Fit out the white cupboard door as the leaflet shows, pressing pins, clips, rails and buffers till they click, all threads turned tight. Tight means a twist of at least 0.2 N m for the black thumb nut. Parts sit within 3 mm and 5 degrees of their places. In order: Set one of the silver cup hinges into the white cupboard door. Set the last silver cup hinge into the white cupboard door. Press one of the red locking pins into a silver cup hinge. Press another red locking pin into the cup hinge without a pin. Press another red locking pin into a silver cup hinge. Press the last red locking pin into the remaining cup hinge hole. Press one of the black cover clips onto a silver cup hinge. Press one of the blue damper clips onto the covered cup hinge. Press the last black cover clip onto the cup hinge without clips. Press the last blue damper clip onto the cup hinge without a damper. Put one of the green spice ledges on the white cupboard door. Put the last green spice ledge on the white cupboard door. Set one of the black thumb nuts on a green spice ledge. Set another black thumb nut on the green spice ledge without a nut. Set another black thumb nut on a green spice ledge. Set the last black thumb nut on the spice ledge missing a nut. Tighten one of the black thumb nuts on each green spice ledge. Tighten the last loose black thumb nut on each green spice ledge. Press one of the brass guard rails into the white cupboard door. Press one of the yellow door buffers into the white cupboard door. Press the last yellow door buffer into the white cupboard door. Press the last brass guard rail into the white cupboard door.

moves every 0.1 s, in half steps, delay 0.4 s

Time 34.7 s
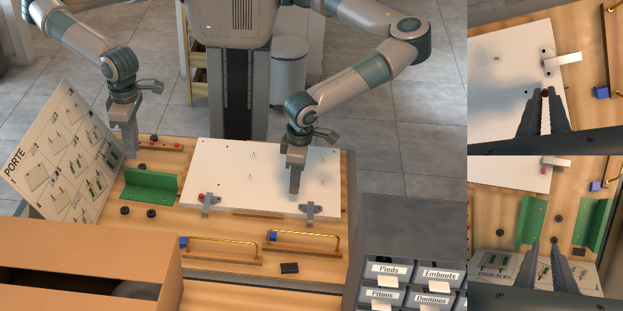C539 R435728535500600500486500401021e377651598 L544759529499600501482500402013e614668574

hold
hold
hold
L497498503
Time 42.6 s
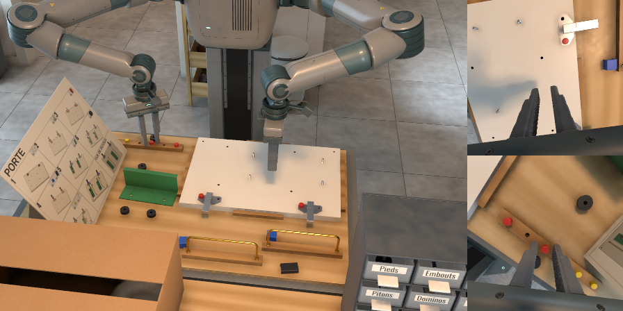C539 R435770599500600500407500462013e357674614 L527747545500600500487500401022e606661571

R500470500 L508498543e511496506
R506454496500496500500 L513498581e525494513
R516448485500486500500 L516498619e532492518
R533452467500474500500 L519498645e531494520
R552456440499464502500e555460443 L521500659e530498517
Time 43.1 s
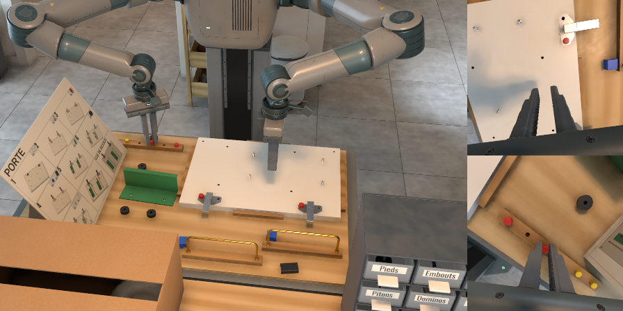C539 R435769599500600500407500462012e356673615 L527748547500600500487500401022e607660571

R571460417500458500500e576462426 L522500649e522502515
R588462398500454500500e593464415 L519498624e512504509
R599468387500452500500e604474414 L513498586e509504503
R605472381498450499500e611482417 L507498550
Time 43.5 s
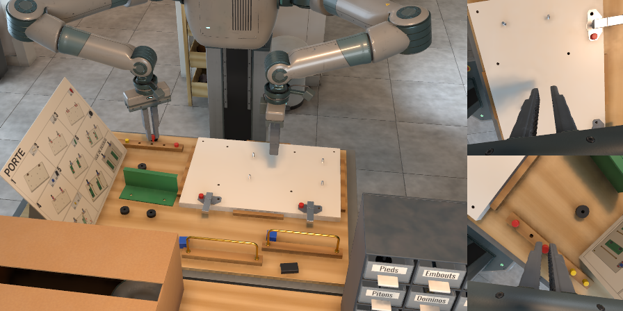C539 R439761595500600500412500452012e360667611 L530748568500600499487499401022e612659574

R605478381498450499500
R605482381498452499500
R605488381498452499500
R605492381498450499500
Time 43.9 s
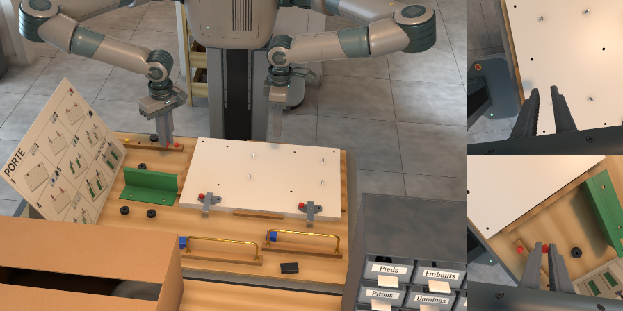C539 R454756577499600501428500430012e376662596 L532747585500600499487499401022e614659575

R603500382498450499500
R600506383497448497500
R586516399496452499500
R567524422496456499500
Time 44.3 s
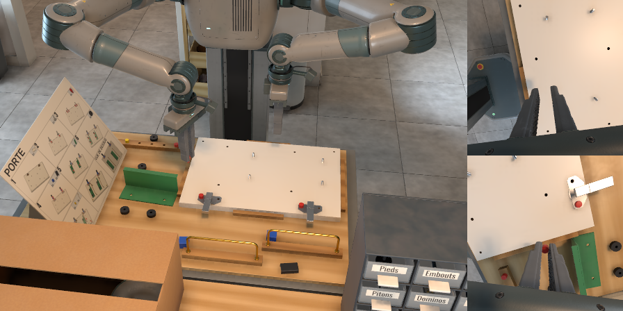C539 R471753557499600501451500413012e396662585 L532747585500600500487500401022e614659576

R542532449496466499500
R520540475
R505538491498490499500
hold
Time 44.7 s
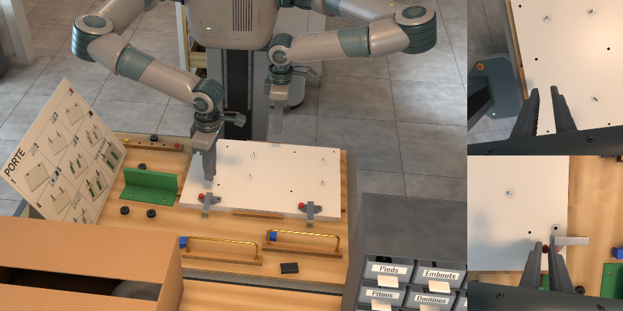C539 R487755539500600501476501403012e414667579 L533748585500600500487500401022e614659576

R497510501
hold
hold
hold
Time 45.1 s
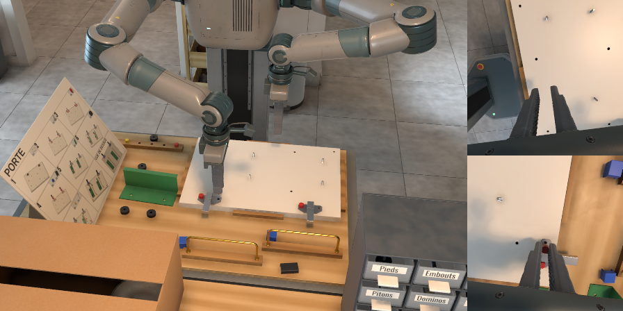C539 R490762536500600500486500401012e418672577 L532747585500600500487500401022e614659576

hold
hold
R497498503 L495498502
R495498502
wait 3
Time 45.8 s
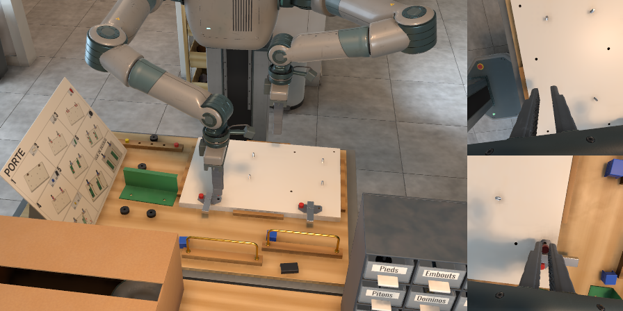C539 R489762536500600500486500401012e418672577 L532747585500600500487500401022e614659576

R499496504
hold
R499500504
R499510502
R499522502
R499526502
R499524502
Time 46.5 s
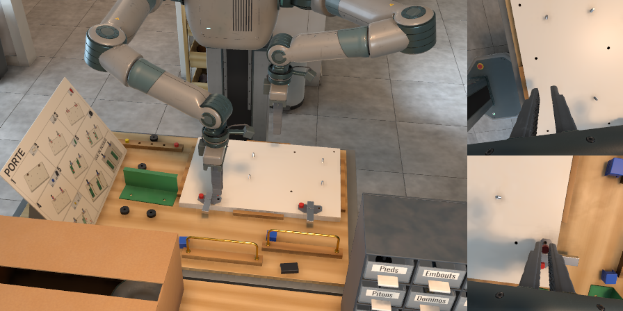C539 R489762536500600500486500401012e418672578 L532747585500600500487500401022e614659575

R499516504
hold
hold
R499514504
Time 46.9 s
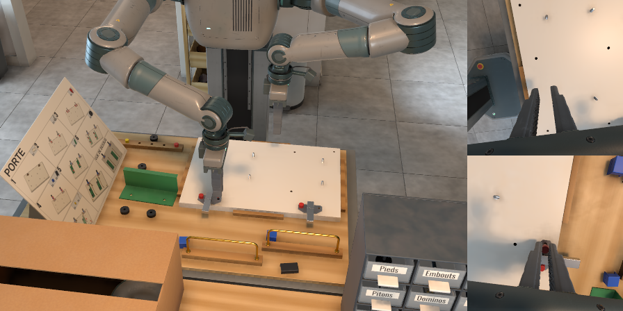C539 R489765536500600500486500401012e418674577 L532747585500600500487500401022e614659575

R499524504 L497500501
R499534504
R497536503
R497536503
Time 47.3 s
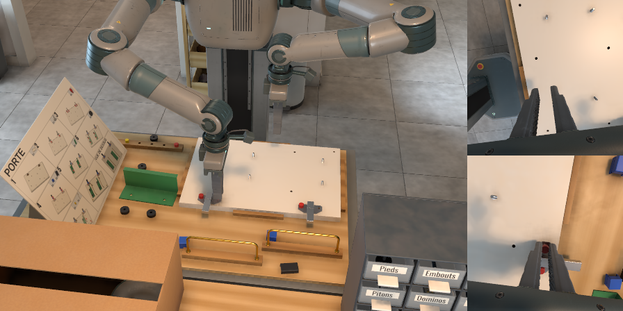C539 R489766536500600499486499401012e418675577 L532747585500600500487500401022e614659575

R497530503
R497508503
R497494503
R497490503
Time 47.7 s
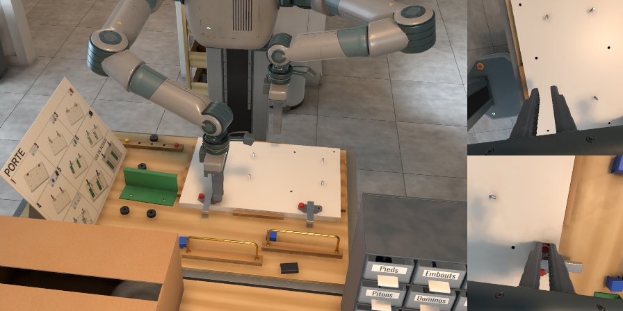C539 R489769536500600499486499401012e419677577 L532747586500600500487500401022e613660575

hold
hold
hold
hold
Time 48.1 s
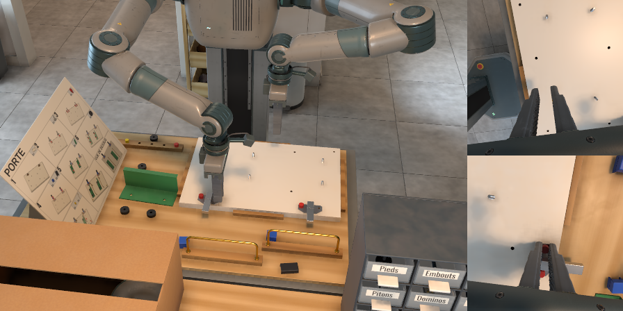C539 R489769536500600500486500401012e419677578 L532748585500600500487500401022e614660575

hold
R499490502500498500510
R499490502500498500509
hold
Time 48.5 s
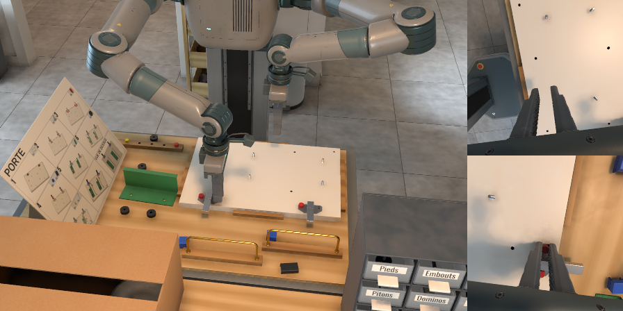C539 R489769536500600500486500401012e419677578 L532748585500600500487500401022e614659575

hold
R499490504 L484500503
R497470503 L457502508
R493446502 L416506514
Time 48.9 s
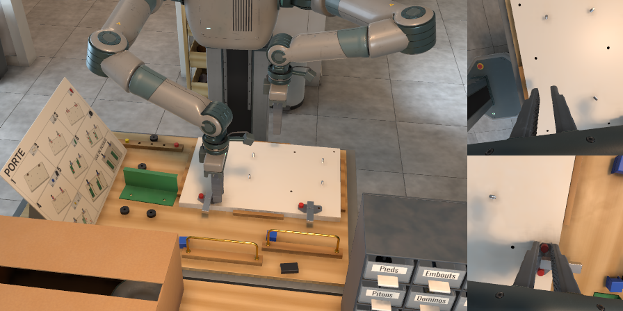C539 R489767536500600500486500401021e419676578 L532747585500600500487500401022e613659575

R480428501 L376510519e360508434
R460414498 L347514523500500500504e325510432
R433402497 L332516524e309514441
R410396495 L324518527e306522455
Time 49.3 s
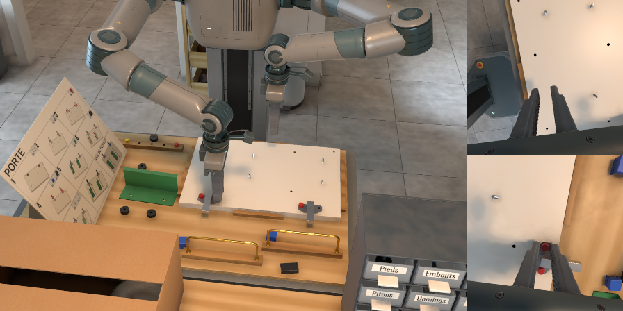C539 R489764536500600500487500401021e418674578 L527748586500600500487500401022e607660572

R394392493 L324522527e311528469
R385396494 L324524527499500502503e316532484
R383402494 L324528527e322536497
R395416496 L331534526e333540509
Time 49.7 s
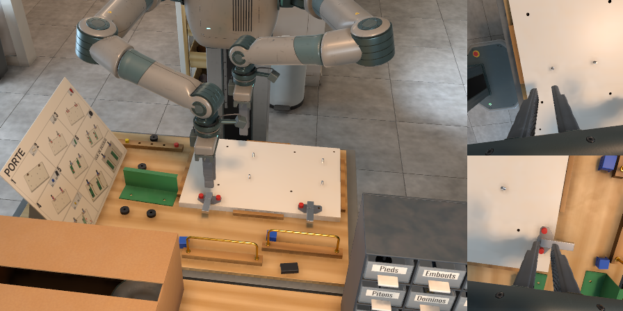C539 R480749535500600500486500401021e409665580 L501751589500600500487500401026e577662561

R417434495e449468528 L344540524
R443456498 L376546519
L417546512
R491490501 L456540505
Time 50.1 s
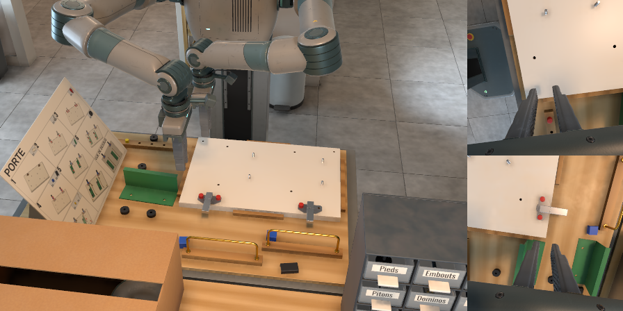C539 R462733533501600500487500401021e395656586 L472756594500600500487500401029e546667560

hold
hold
hold
L501500503
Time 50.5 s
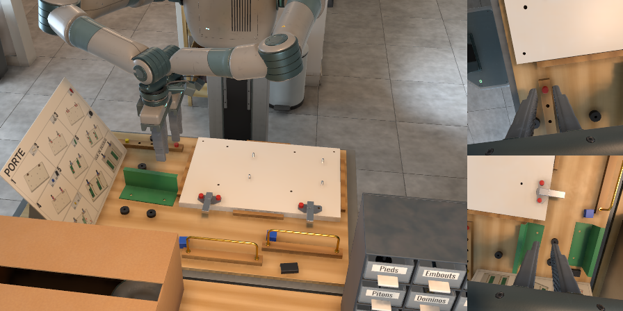C539 R454728533501600500487500401021e390653589 L455763596501600500487500401029e529673563

hold
R501498503
hold
R504498501 L504498501
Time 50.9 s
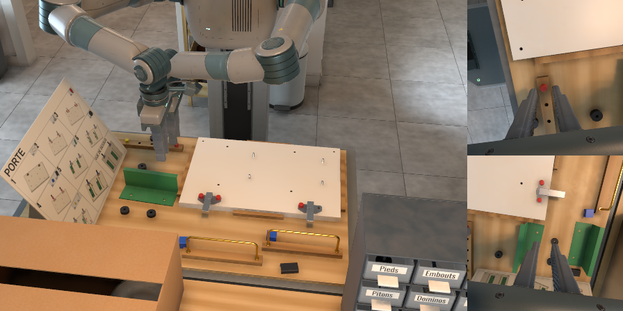C539 R454728533500600500487500401021e390653589 L454764596500600500487500401029e529674563

R506498502 L506498500
hold
R506498502
hold
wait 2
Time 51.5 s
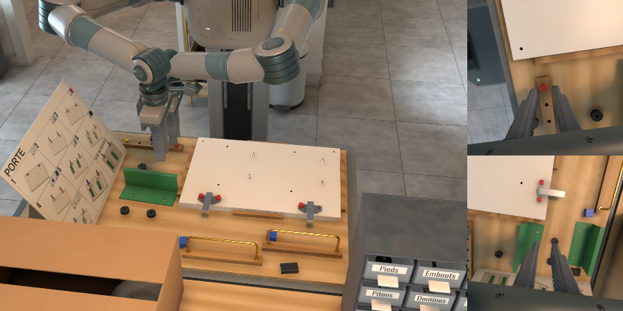C539 R454728533500600500486500401021e391653589 L454765596500600500487500401029e529674563

L503510503
L502522505
L504532506
L502530505
L503520503
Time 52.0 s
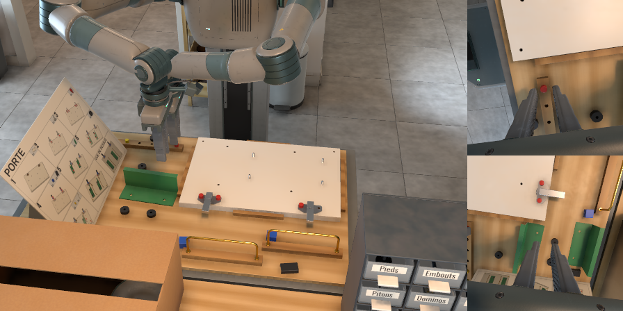C539 R455728533500600500486500401021e391653589 L454765596500600500487500401029e529674563

hold
hold
L502500501
hold
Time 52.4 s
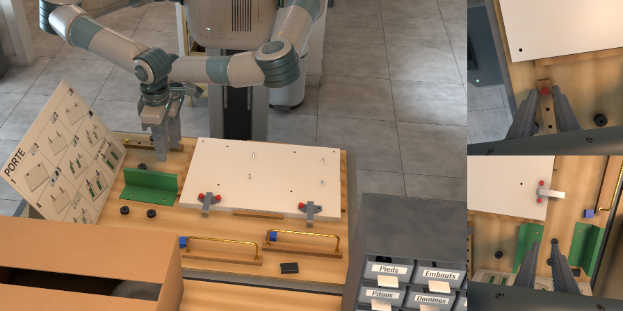C539 R455728533500600500486500401021e391653589 L455769597500600500487500401029e529677563

hold
hold
L501498503501500498472
hold
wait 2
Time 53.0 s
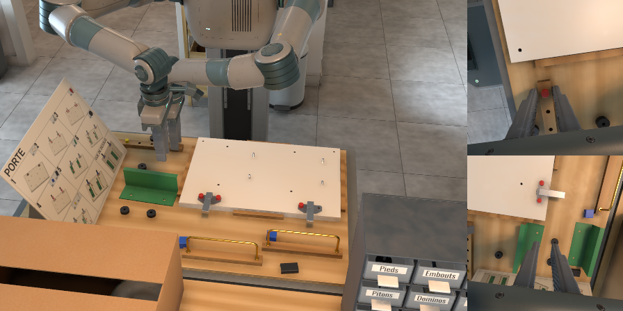C539 R455728533500600500486500401021e391653589 L455770597500600500487500401029e529678563

L504494501
L504478501
L504460499
L519450490
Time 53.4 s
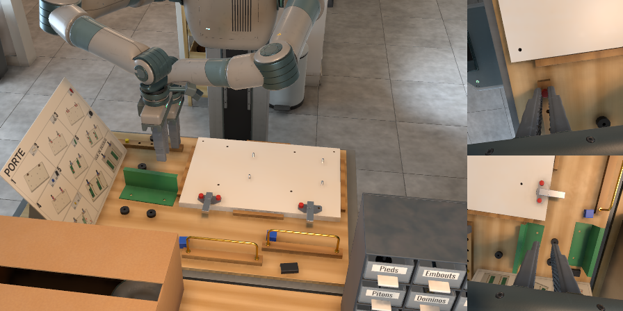C539 R455728533500600500486500401021e391653589 L454770597501600500487500401012e528678563

L538452478
L569456457
L597462438
L623466419
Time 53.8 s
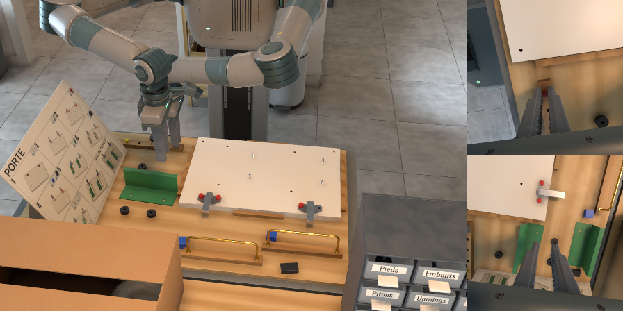C539 R455728533500600500486500401021e391653589 L455767596500600500487500401011e529675563

L639470410e657468489
L645474406
L648478405
L648482405
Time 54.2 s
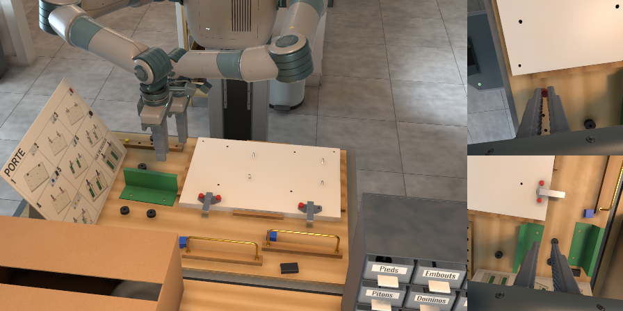C539 R455728533501600500487500401021e391653589 L466760589500600500487500401011e546670560

L648484403
L648486403498500499500e646486536
L648488403
L648492403
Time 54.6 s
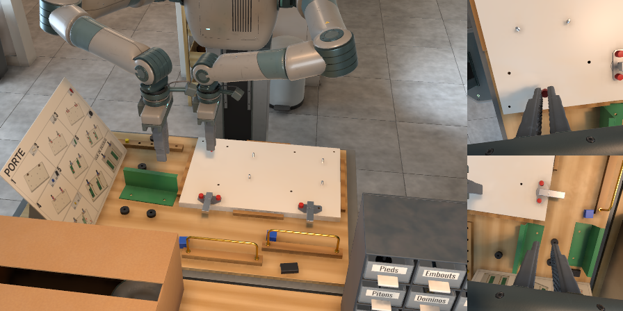C539 R455728533500600500486500401021e391653589 L489756573500600501487501401011e573665560

L648492403
L649496401e600504547
L648500403e589504547
L646506404e572510541
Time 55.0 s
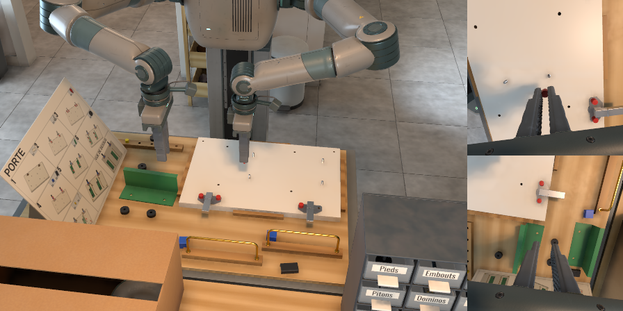C539 R455728533500600500486500401021e391653589 L513754556500600500487500401011e598664567

L640512408e559512536
L618516422
L591524442
L555534467
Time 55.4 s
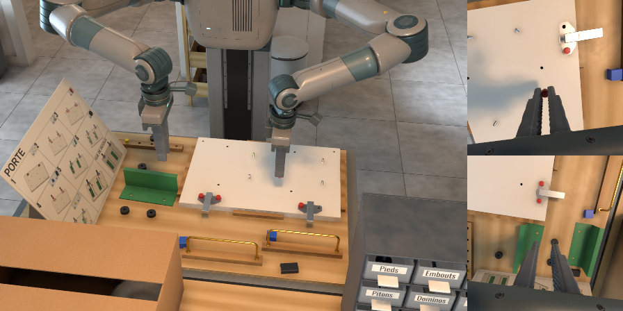C539 R455727533500600500486500401021e391653589 L538754540500600501487500401011e614664575

L525540484
L508530496
L500516500
hold
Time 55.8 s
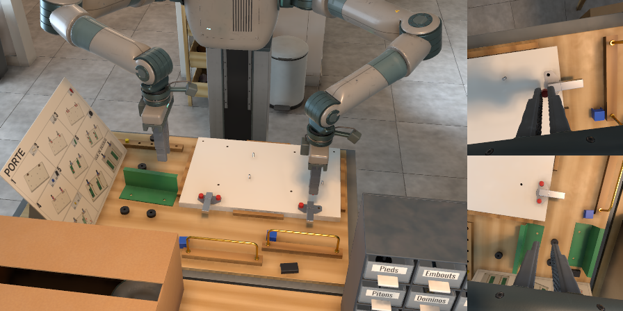C539 R455728533500600500486500401021e391653589 L557757527500600500487500401011e621667579

R499498504
hold
L499498504500502500500
hold
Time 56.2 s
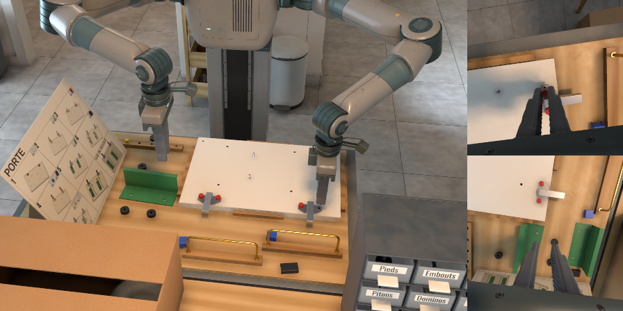C539 R455728533500600500486500401021e391653589 L559762526500600500487500401011e621669579

hold
hold
L497510503500498500500e490502492
L495520502
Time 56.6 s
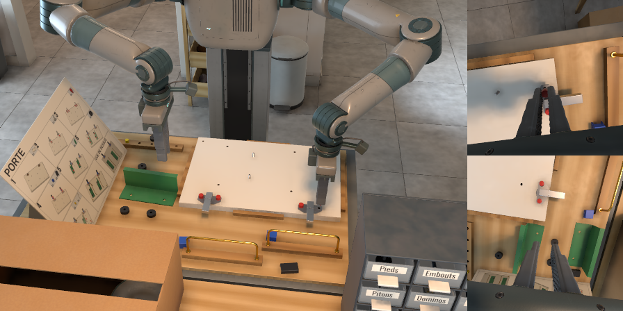C539 R455728533500600500486500401021e391653589 L559762526500600500486500401011e621669579

L495526502
L497524503
L497516501499500502500
hold
L499502502
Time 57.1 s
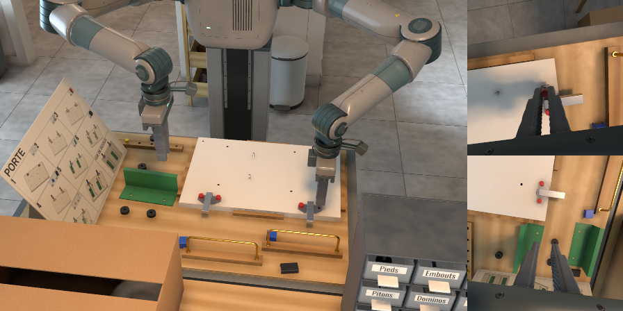C539 R455727533500600500486500401021e391652589 L558764526500600500487500401011e620670578

hold
hold
L499512502
L499522502
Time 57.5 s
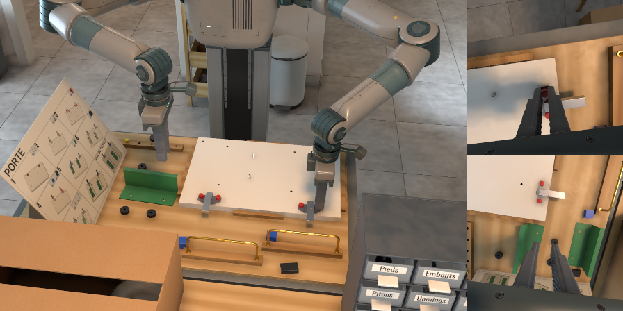C539 R455728533500600500486500401021e391652589 L558767526499600500487500401011e620671578

L499532502
L499534502
L499534502
L499524502
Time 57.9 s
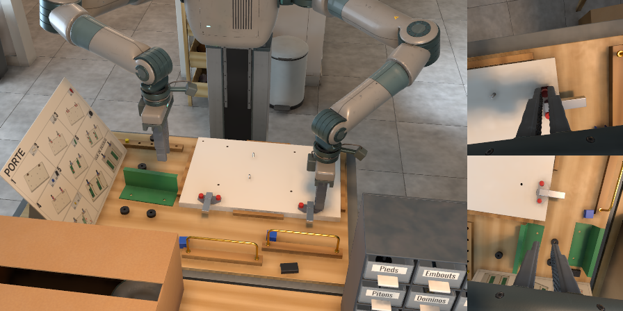C539 R455728533500600500486500401021e391652589 L558768526499600500487500401011e620671578

L501510503
L501494503
L501492503
hold
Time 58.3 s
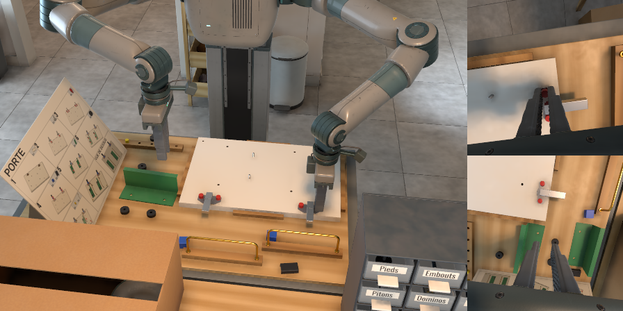C539 R455727534500600500487500401021e391652589 L558769526499600500487500401011e619672578

L499490502
hold
hold
hold
